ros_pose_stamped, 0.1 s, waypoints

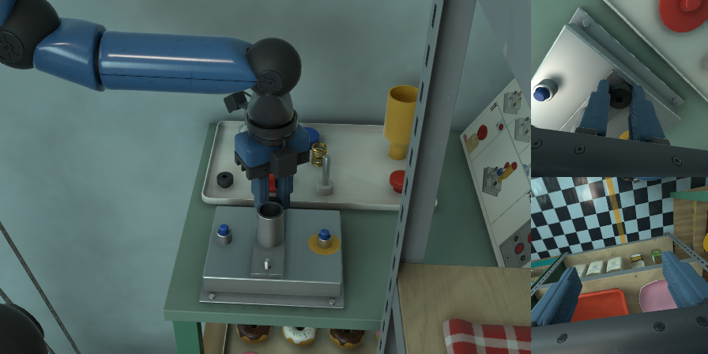R 341 -310 162, 0 0 -100, 0 100 0, 94. L 458 221 63, 0 0 -100, 85 52 0, 25. Base. Camera 518 -504 682, -7 78 -62, 100 9 -1
right_pose: {position: {x: 0.3406, y: -0.3101, z: 0.1616}, orientation: {x: 0.000, y: 1.000, z: 0.000, w: 0.000}}
right_gripper: {position: 0.0940}
left_pose: {position: {x: 0.4584, y: 0.2215, z: 0.0625}, orientation: {x: -0.490, y: -0.872, z: -0.001, w: 0.002}}
left_gripper: {position: 0.0252}
base: {forward: 0.0000, left: 0.0000, turn_left: 0.000}

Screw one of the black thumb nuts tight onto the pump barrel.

right_pose: {position: {x: 0.3408, y: -0.3102, z: 0.1617}, orientation: {x: 0.000, y: 1.000, z: 0.000, w: 0.000}}
left_pose: {position: {x: 0.4587, y: 0.2202, z: 0.0631}, orientation: {x: -0.607, y: -0.794, z: 0.000, w: 0.001}}
left_gripper: {position: 0.0002}
base: {forward: 0.0003, left: 0.0003, turn_left: -0.001}
